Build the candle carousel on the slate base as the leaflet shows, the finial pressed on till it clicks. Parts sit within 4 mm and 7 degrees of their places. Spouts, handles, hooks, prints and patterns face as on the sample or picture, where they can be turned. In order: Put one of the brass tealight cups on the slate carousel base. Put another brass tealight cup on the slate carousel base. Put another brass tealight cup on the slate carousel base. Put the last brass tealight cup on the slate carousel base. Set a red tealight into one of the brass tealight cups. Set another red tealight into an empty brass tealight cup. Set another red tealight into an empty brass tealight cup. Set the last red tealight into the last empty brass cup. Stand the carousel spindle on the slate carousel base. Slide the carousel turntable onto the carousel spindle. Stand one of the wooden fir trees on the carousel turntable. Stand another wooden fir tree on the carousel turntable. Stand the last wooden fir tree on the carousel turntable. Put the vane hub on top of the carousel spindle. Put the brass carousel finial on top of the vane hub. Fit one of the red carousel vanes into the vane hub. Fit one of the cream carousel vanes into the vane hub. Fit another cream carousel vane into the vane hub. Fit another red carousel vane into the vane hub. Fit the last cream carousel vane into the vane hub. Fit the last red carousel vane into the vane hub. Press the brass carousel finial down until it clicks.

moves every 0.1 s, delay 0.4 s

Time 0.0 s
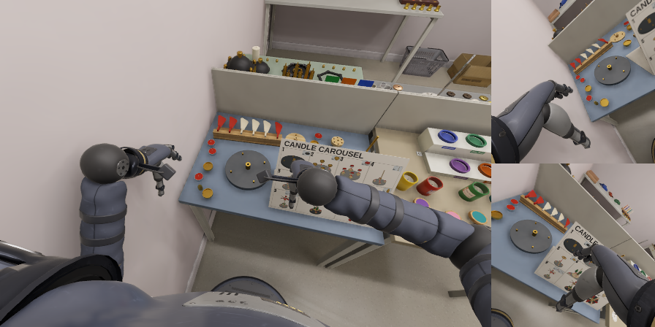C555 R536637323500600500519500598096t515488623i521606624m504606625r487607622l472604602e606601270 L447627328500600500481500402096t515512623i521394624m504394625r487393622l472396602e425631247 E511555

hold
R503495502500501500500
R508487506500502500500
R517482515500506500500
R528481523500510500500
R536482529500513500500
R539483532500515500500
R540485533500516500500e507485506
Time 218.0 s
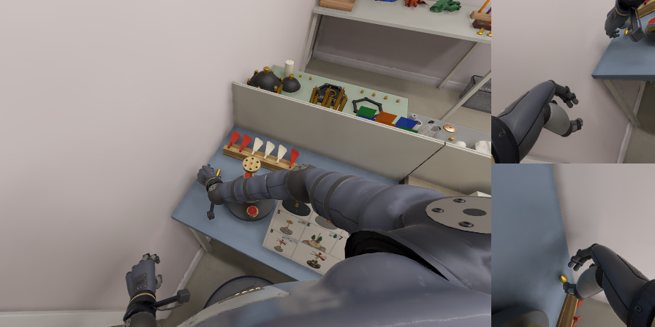C555 R467697370527568568407500537032t515523625i523570625m506570626r490540566l478539560e536612311 L431685274489597523543526413030t515476624i523431625m507431625r490460566l479461560e434617167 E479555

R501504504
hold
hold
Ri501502501
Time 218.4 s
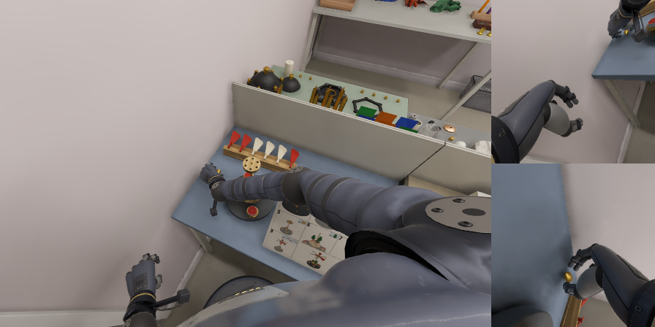C555 R468700373527568568407500537032t515523625i523570625m506570626r490540566l478539560e534613309 L431685274489597523543526413030t515476624i523431625m507431625r490460566l479461560e434617167 E479555

Rt500505500i501498501m500495500
Rt500506500i501497501
Rt500506500i501495500m500494500
Rt500505500i500494500m500494500
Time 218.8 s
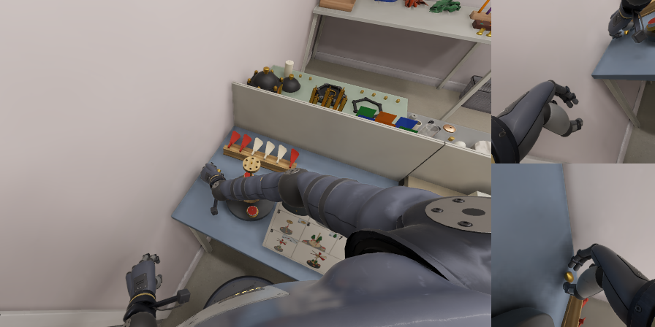C555 R468701374527568568407500537031t515523625i523569625m506570626r490540566l478539560e532613309 L431685274489597523543526413030t515476624i523431625m507431625r490460566l479461560e434617167 E479555

Rt500505500i500493500m500494500
Rt500505500i500494500m500494500
Rt500501499m500494499
Rt500507498i500494498m500496498
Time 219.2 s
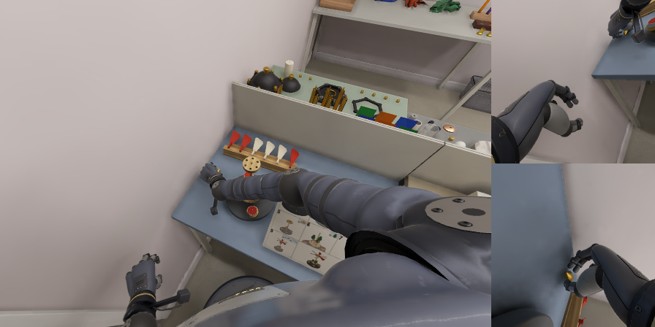C555 R468700374527568568407500537022t515529625i523567626m506565626r490540566l478539560e532613309 L431685274489597523543526413030t515476624i523431625m507431625r490460566l479461560e434617167 E479555

Rt502521493i499489496m500492495r500500497l501500498
Rt504532487i498485494m499487493
Rt504534484i498483493m499484491r500500497l501500497
Ri498482493m499483491r500500497
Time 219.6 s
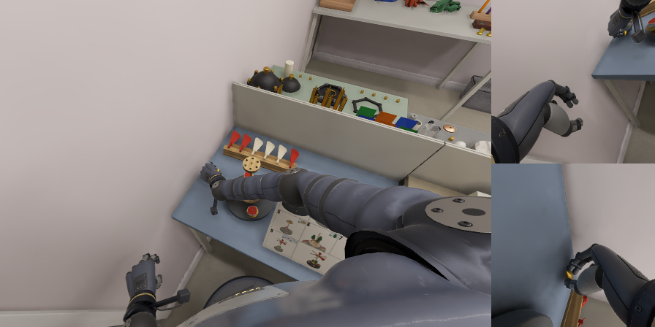C555 R468700374527568568407500537015t515531625i523562626m506559626r490540566l478539560e532613309 L431685274489597523543526413030t515476624i523431625m507431625r490460566l479461560e434617167 E479555

R502503500t505532485r500500497l500500498
Rm498482490r500500497l500500498
Rm498481490r500500497l500500498
R501503498
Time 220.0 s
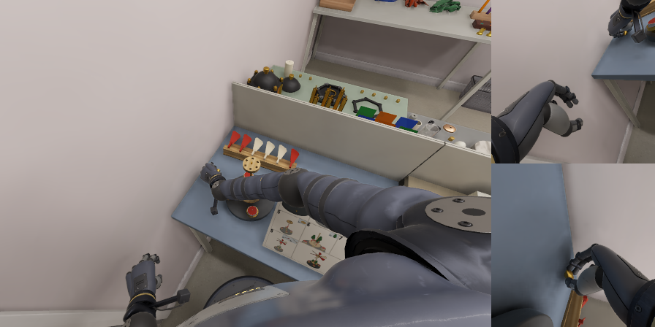C555 R468700374527568568407500537011t514534624i523561626m506560626r490540563l479539557e532613309 L431685274489597523543526413030t515476624i523431625m507431625r490460566l479461560e434617167 E479555

R498497491t506531485i496481492m503486493r500501497l500501498
R493489482e512497508
R487478473e515495511
R483470467t508525489i494476491m499493497r499501499l500501498e513495509
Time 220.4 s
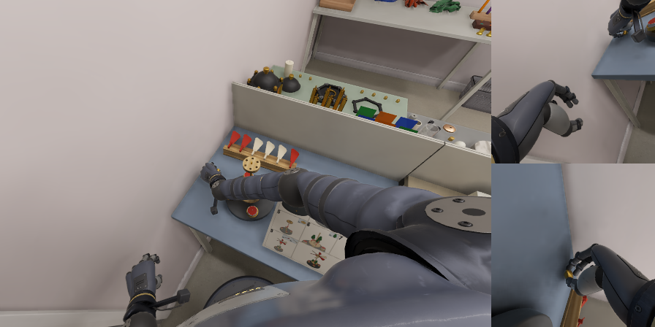C555 R468700375527568569407500537009t514535624i525561626m503557624r490540560l479539555e532613309 L430685274489597523543526413030t515476624i523431625m507431625r490460566l479461560e434617167 E479555

R482466462t508522491i494477491m499495498e509496506
R481464461t509526489i494475490m499494497r500501499l500501499e504496504
R480465461t509526488r500501499e499498502
R481466462t504525487i500486494m499492496r500501499e494499500
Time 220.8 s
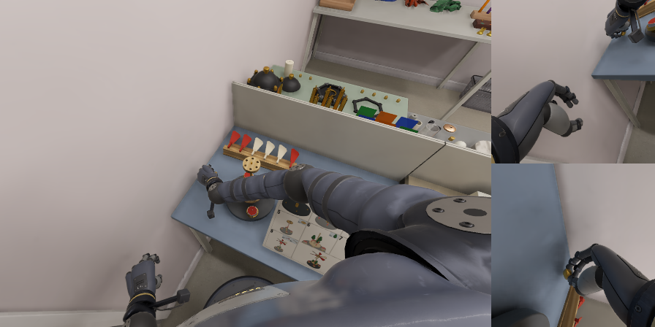C555 R465695368527568568407500537001t512540622i526563626m507549621r490541557l479540553e536611311 L430684274489597523543526413030t515476624i523431625m507431625r490460566l479461560e434616166 E479555

R481466462e491499499
R481468464t499496503i505503502m501504504r500498510l501497509e488499497
R485474470t499497503i503500501m501502504e488500497
R491480478499501501500t499498502i502498501e492499498
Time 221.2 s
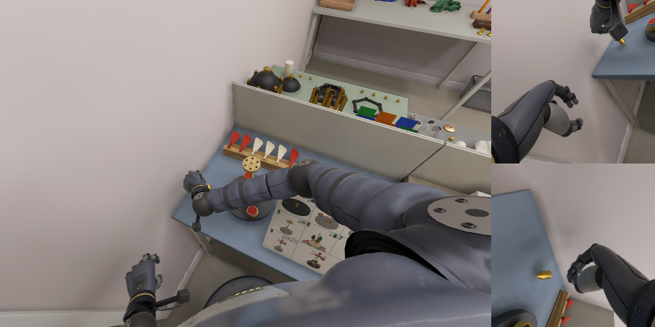C555 R457680351527568568407500537000t516544622i518553623m506549621r490542556l478542551e539610314 L430684274489597523543526413030t515476624i523431625m507431625r490460566l479461560e434616167 E479555

R500484486495503502500i501496500m500500501
R507486493491504503500i500499500
R507492498493503502500t499504499i499499499m500499500r500500498l500501498
Ri499499499r500500497
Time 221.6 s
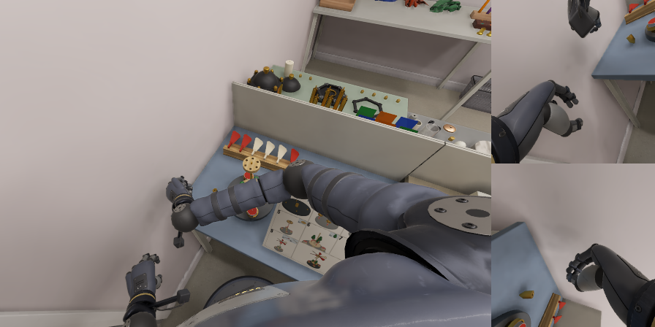C555 R449666335527568568407500537000t516543624i523555625m506550625r490540565l479539559e534610313 L431684274489597523543526413030t515476624i523431625m507431625r490460566l479461560e434616167 E479555

R500500500r500500497l501500497
Rm500499499r500500498l501500498
R502496499500501500500t499499500i500501500m500503500
R506491497499502500500t498490501i501509501m500512501r500500502l500500501
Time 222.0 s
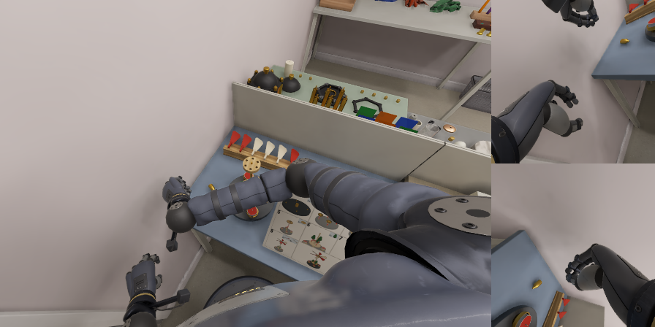C555 R450662332527575560409500540000t517543624i524554625m506549625r490541565l479539559e536609314 L430685274489597523543526413030t515476624i523431625m507431625r490460566l479461560e434617167 E479555

R509493497497505501500t498482500i501514500m500516500
R509498497496510503500t499483500i500514500m500517500l500500502
R510503496494514504500r500500502l500500502
R511505495493516504500t500495500
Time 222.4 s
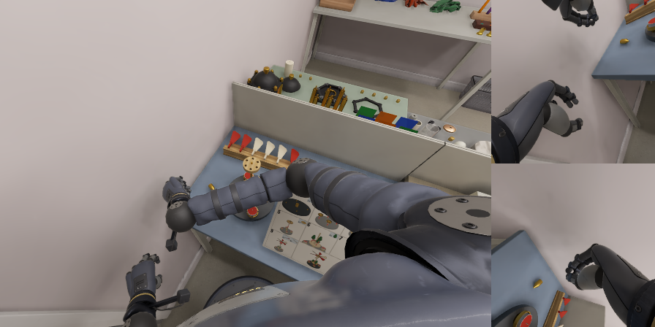C555 R451661332528575560409501541000t517543624i524554625m506550625r490540562l479539556e537609314 L431685274489597523543526413030t515476624i523431625m507431625r490460566l479461560e434617167 E479555

R512506495493517505500
R512507496494517505500
R512508496494517506500e503508491
R512508496494517506500e503507492
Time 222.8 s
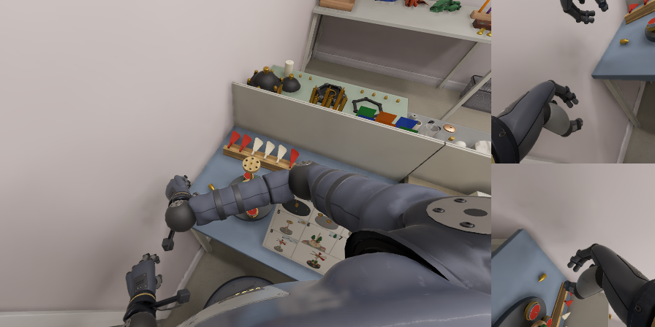C555 R455660330532580551415500553029t515525624i524570626m506569625r490540565l479539559e538611312 L430685274489597523543526413030t515476624i523431625m507431625r490460566l479461560e434617167 E479555

R512508497495517506500
R512509496495517507500
R512509496496517508500
R513509496496517508500
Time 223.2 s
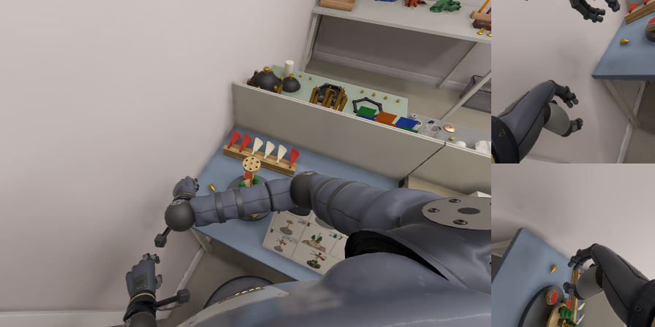C555 R460663327536587534431500572032t515523624i524571626m506570625r490540566l479539559e539615308 L430685274489597523543526413030t515476624i523431625m507431625r490460566l479461560e434617167 E479555

R513509496496517507500
R512509496497517508500
R512509495498517508500
R513509495498517508500e509507489
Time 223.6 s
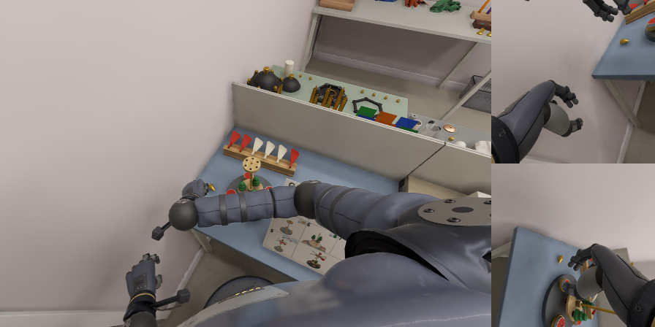C555 R465667325533592519451500587032t515523625i524571626m506570625r490540566l479539559e542619303 L431685274489597523543526413030t515476624i523431625m507431625r490460566l479461560e434617167 E479555

R513509495499518508500
R513510495499517509500
R512510495500517509500
R512511496500517508500
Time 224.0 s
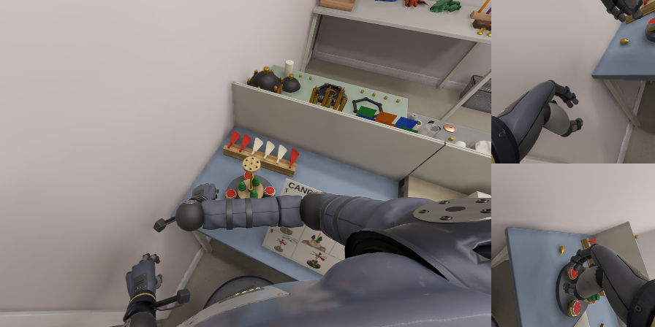C555 R470671323525597506475500597032t515523625i524571626m506570625r490540566l479539559e546623297 L431685274489597523543526413030t515476624i523431625m507431625r490460566l479461560e434617167 E479555

R511511496501517508500
R510511496501516508500
R508511496501512506500
R506511497501508504500
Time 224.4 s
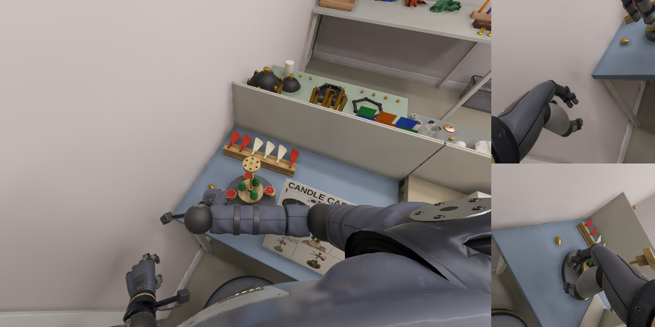C555 R475675321513599500501500600032t515523625i524571626m506570625r490540566l479539559e550626292 L431685274489597523543526413030t515476624i523431625m507431625r490460566l479461560e434617167 E479555

R503508498
hold
hold
R500500500500500500500
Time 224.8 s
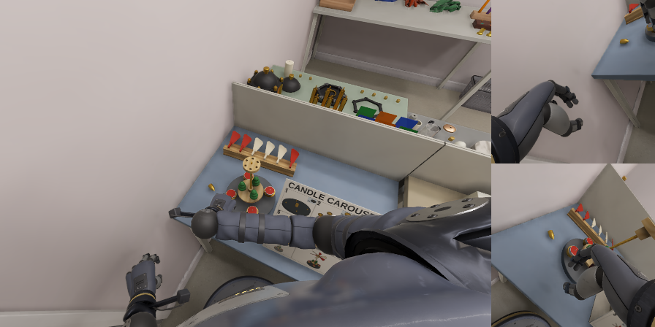C555 R479681319501600500524500597032t515523625i524571626m506570625r490540566l479539559e553629284 L430685274489597523543526413030t515476624i523431625m507431625r490460566l479461560e434617167 E479555

B500500507
B500500521
R499499500 B500500540
Re499499504 L499500499 B500500554
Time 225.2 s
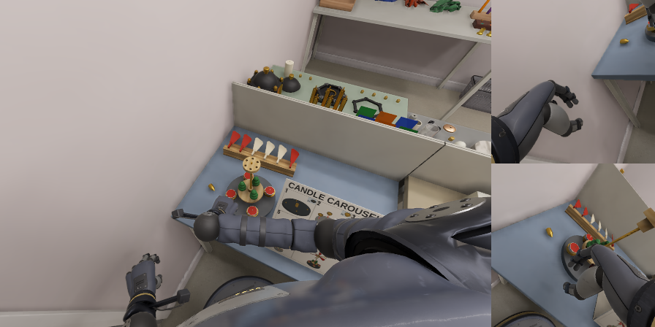C555 R480682318500600500526500597032t515523625i524571626m506570625r490540566l479539559e554629284 L431685274489597523543526413030t515476624i523431625m507431625r490460566l479461560e434617167 E479555

B500500564
L499500499 B500500567
B500500566
B500500559
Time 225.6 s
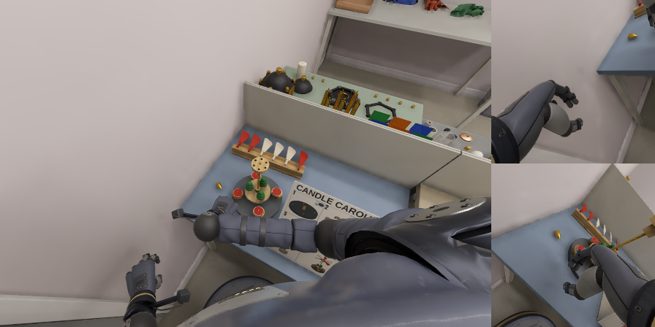C555 R479682318500600500526500597032t515523625i524571626m506570625r490540566l479539559e555629282 L430685274489597523543526413030t515476624i523431625m507431625r490460566l479461560e433617168 E479555

B500500548
B500500532
B500500514
L501500501
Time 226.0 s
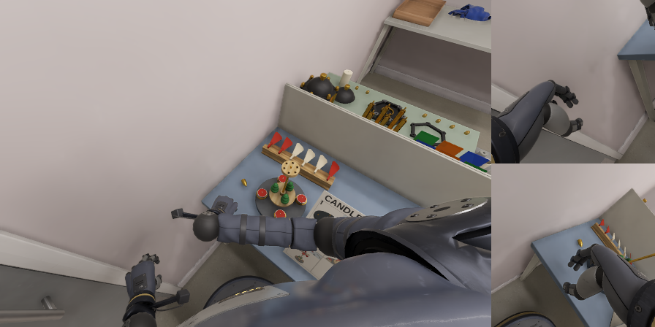C555 R480682318500600500526500597032t515523625i524571626m506570625r490540566l479539559e554629285 L430685274489597523543526413030t515476624i523431625m507431625r490460566l479461560e434616166 E479555

hold
R501500500
R501500500
L500500500
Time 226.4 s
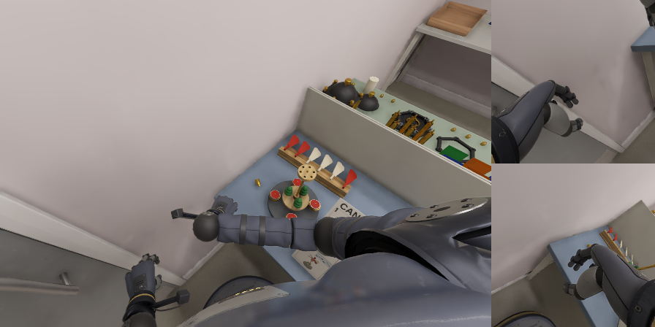C555 R480682318500600500526500597032t515523625i524571626m506570625r490540566l479539559e554629285 L430685274489597523543526413030t515476624i523431625m507431625r490460566l479461560e434616167 E479555

hold
hold
Ri500501500
Rt500493501i499509502m499491495
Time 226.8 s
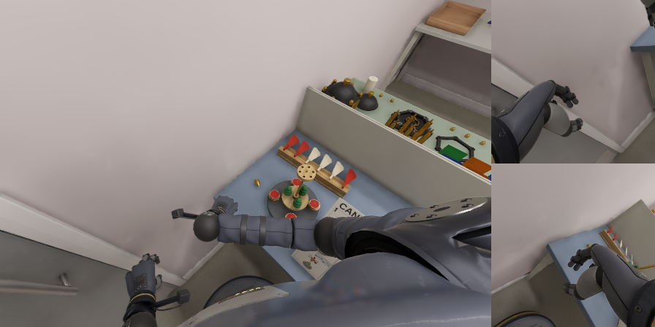C555 R480682318500600500526500597032t515523625i524571626m506570625r490540566l479539559e554629285 L430685274489597523543526413030t515476624i523431625m507431625r490460566l479461560e434616167 E479555

Rt500481502i496522502m499479480
Rt500471500i496529499m500474461
Rt500473497i494524496m500484462
Ri494512496m501496474
Ri496504498m501500488
hold
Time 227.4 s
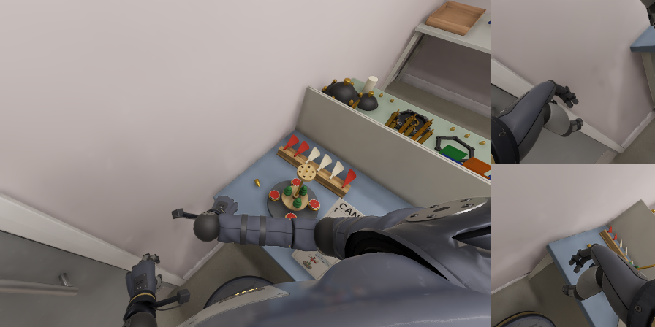C555 R480682318500600500526500597041t515515626i523582628m506559617r490540566l479539559e554629285 L431685274489597523543526413030t515476624i523431625m507431625r490460566l479461560e434617167 E479555

Rm500500498
hold
hold
hold
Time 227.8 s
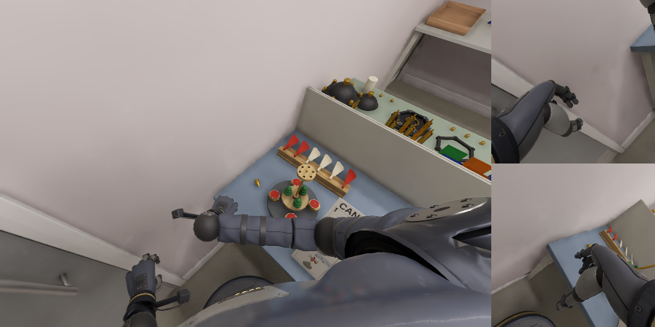C555 R480682318500600500526500597069t515489623i515602625m506543576r490540566l479539559e554629285 L430685274489597523543526413030t515476624i523431625m507431625r490460566l479461560e434617167 E479555

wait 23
R503495503t500512501i500493500
R506491507500502501500t500516501i500489500
R510492512501506502500t500514501i500489500
R513496515502510504500t500512500i500489500
R517500518503514505500t500513500i500487500
R520502521504516505500t500512500i500488500
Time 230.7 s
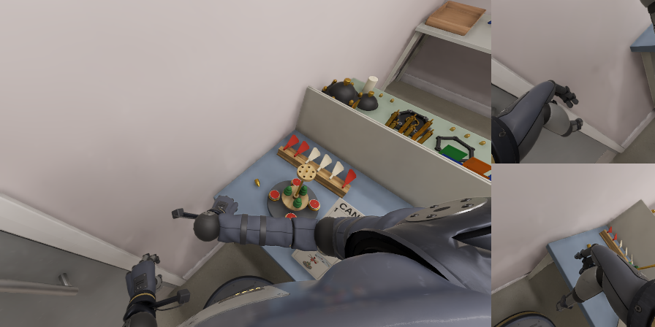C555 R481681319500600500527500596060t515495624i515597626m506543574r490540566l479539559e555629285 L431685274489597523543526413030t515476624i523431625m507431625r490460566l479461560e434617167 E479555

R520504523505517505500t500511500i500488500
R520506523505517506500t500508500i500495500e507499500
R520507522505517505500t500502500i500496500
R520507523505517505500t500502500
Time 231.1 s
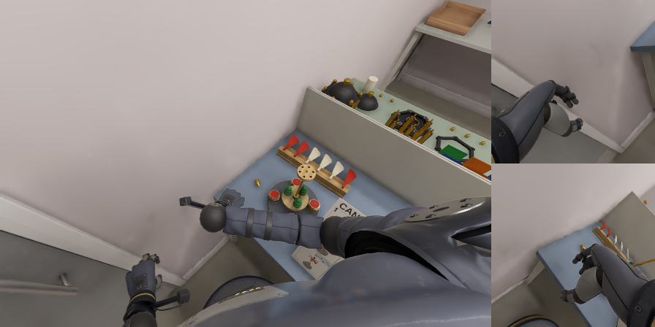C555 R486679325495600503539499592038t515510625i515583626m506543574r490540566l479539559e558629285 L431685274489597523543526413030t515476624i523431625m507431625r490460566l479461560e434616167 E479555

R519507522506517505500t501506499i501491499m500500499
R519507522506517504500t500502500i499499500m500501500
R519508521506517503500i499501500m500500501
R519509521506517503500m500500501
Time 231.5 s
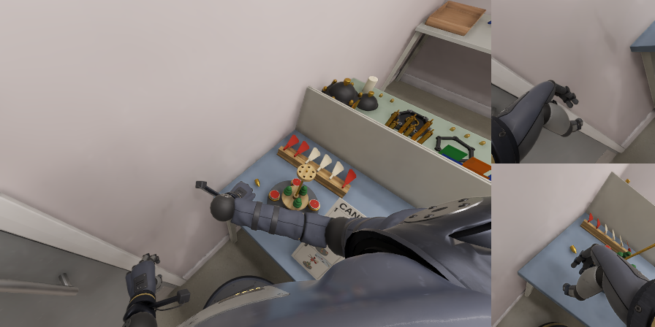C555 R495682336488598513564497577023t515521625i515573626m506543574r490540566l479539559e561629284 L430685274489597523543526413030t515476624i523431625m507431625r490460566l479461560e434616167 E479555

R519510521507517503500t500499500i500501500
R518510521507516502500e493499505
R517510520507516501500
R515510518506515501500
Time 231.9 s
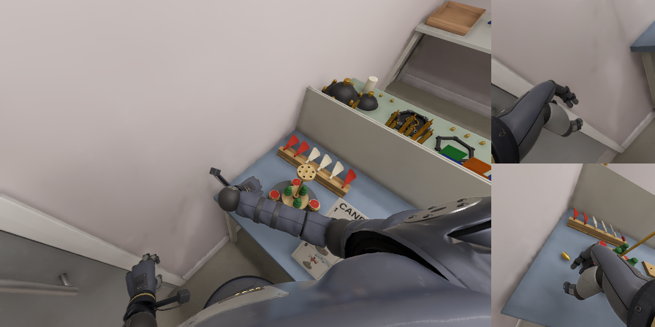C555 R503685346487596525581496558019t515523625i515571625m506544574r490540566l479539559e559629283 L430685274489597523543526413030t515476624i523431625m507431625r490460566l479461560e434617167 E479555

R511511514504511501500
R507510509503507501500
R504506505
hold
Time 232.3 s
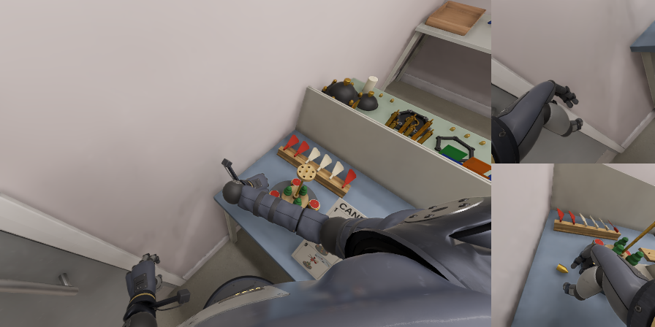C555 R511690356492593537593493536020t515522624i515571625m506543575r490540566l479539559e555629285 L430685274489597523543526413030t515476624i523431625m507431625r490460566l479461560e434616167 E479555

hold
R500500499
hold
hold
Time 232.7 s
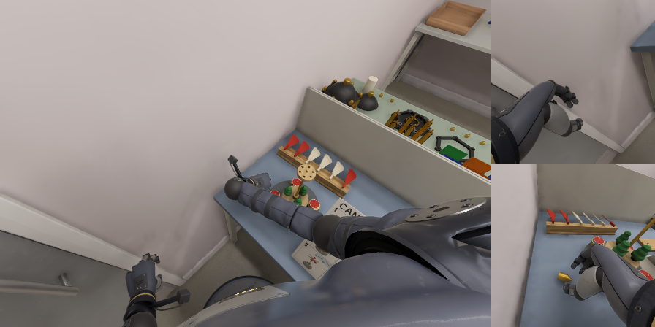C555 R514693359494591541596493528020t515522624i515571625m506543575r490540566l479539559e553629286 L431685274489597523543526413030t515476624i523431625m507431625r490460566l479461560e434616167 E479555

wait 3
R501507503500498500500t500501500i500499500
R502513505500496500500
R501514505
R500512505
R499511505
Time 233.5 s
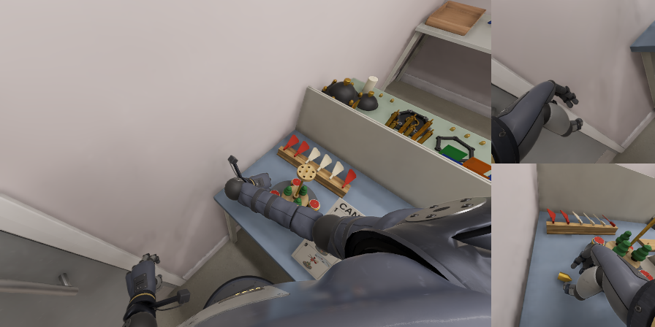C555 R514693359494591541596493528020t515522624i515571625m506543575r490540566l479539559e553629286 L430685274489597523543526413030t515476624i523431625m507431625r490460566l479461560e434617167 E479555

R499510505
R499506503
hold
hold
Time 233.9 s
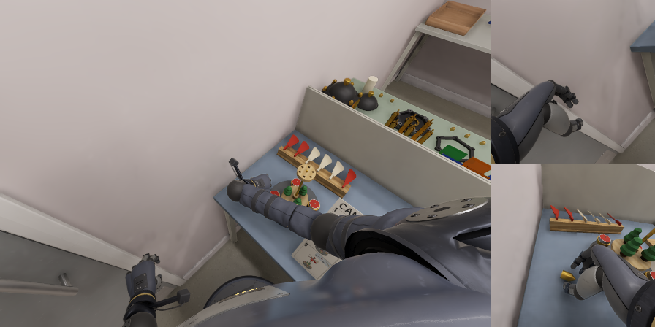C555 R514699361493591540595493532019t515523624i515571625m506543575r490540566l479539559e551629286 L430685274489597523543526413030t515476624i523431625m507431625r490460566l479461560e434617167 E479555

Rt500503500i500496500
Rt500504500i500495500
Rt500504500i500495500
Rt499504500i500495500
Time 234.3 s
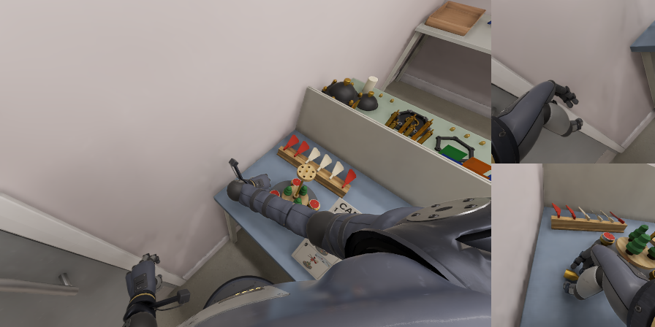C555 R514701363493591541595493531018t515524624i515571625m506543575r490540566l479539559e549628288 L431685274489597523543526413030t515476624i523431625m507431625r490460566l479461560e434617167 E479555

Rt499504500i500495500
Rt499504500i500494500
Rt499505500i500494500
Rt499502499i500497499
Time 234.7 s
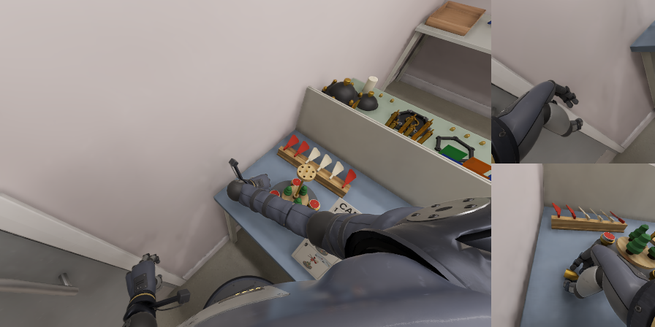C555 R514701363493591541595494531013t516527624i515566626m506543575r490540566l479539559e550628288 L431685274489597523543526413030t515476624i523431625m507431625r490460566l479461560e434617167 E479555

Rt499507498i501493498m500500498r500500499l500500499
Rt500512496i502489496m500500497r500500497l501500497
Rt500514496i502488496m500500497
Rt500514496i502487496m500500497r500500497l501501497
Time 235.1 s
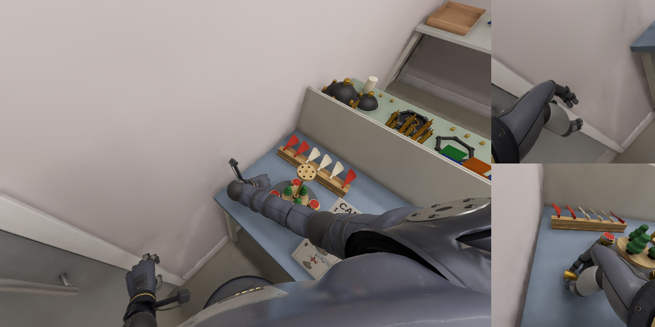C555 R514701363493591541595494531008t516529625i515561626m506543575r490540566l479539559e549628288 L431685274489597523543526413030t515476624i523431625m507431625r490460566l479461560e434617167 E479555

Rm500500497r500500497
Rm500500497r500500497l500500498
Rm500500497r500500497l500500498
hold
Rm500500497r500501497l500501498
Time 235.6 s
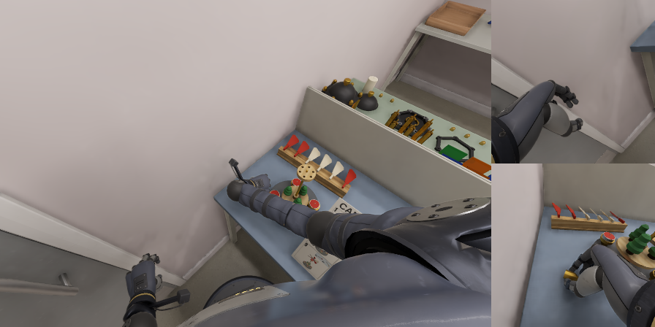C555 R514701363493591541595494531007t516530624i516560626m506544571r490540562l479540556e549628288 L431685274489597523543526413030t515476624i523431625m507431625r490460566l479461560e434617167 E479555

hold
Rm500500497l500501498
Rm500500497r499501499
hold
hold
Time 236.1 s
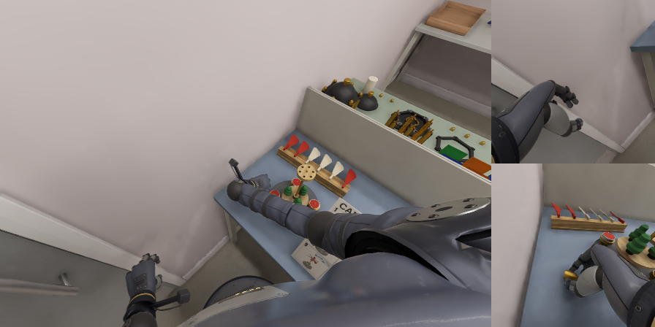C555 R514701363493591541595493531007t516530624i516560626m506544566r490541558l479540553e549628288 L431685274489597523543526413030t515476624i523431625m507431625r490460566l479461560e434617167 E479555

R501493500m500501499r500502499l500501500
R500485499499499499500
R500483498499498499500t501510498i502491497
R499486496497496499500t501506499i501494498m500500501
R499490496494492498500t501508498i501493497r500499501l501499501e513498503
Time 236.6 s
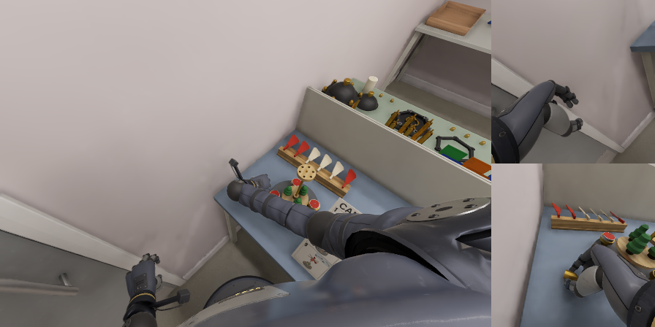C555 R514701363493591541595493531007t516530624i516560626m506544563r490542556l478541551e549628288 L431685274489597523543526413030t515476624i523431625m507431625r490460566l479461560e434617167 E479555

R498493496492489497500t501509497i501491497e513497506
R499495497491487495500t501511497i501490497
R498496496489485495500t501512497i502489497r500501499l500500499
R498496495489485494500t501513497i502487496m500500499
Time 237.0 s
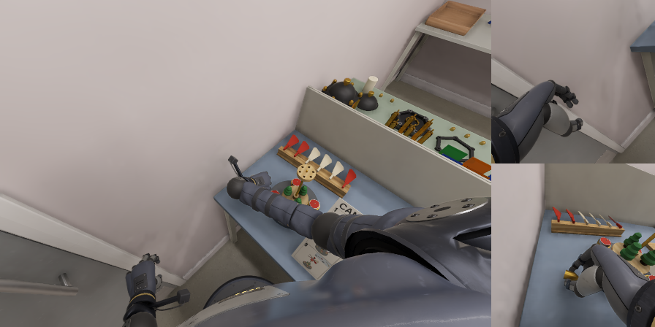C555 R514695361493592538594493535008t515530624i516560626m507545563r490543556l478542551e553628287 L430685274489597523543526413030t515476624i523431625m507431625r490460566l479461560e434617167 E479555

R498497494490485493500i502486495
R497497494490485493500
R497498494491485493500
R497498494491485492500t502512497i502489497
